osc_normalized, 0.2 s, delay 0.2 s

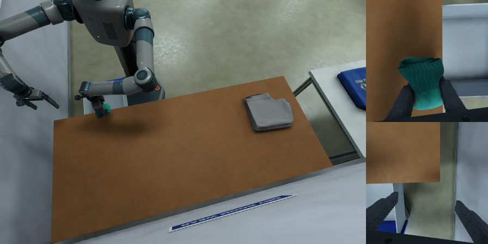R 638 -275 982, 0 0 -100, 25 -97 0, 124. L 559 47 903, 0 0 -100, -86 -51 0, 43. Base. Camera 1015 632 2034, -39 -4 -92, -18 98 4

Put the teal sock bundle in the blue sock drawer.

[0.000, 0.000, 0.000, 0.000, 0.000, 0.000, -0.93, 0.000, 0.000, 0.000, 0.000, 0.000, 0.000, 0.33, -0.044, -0.028, 0.000]
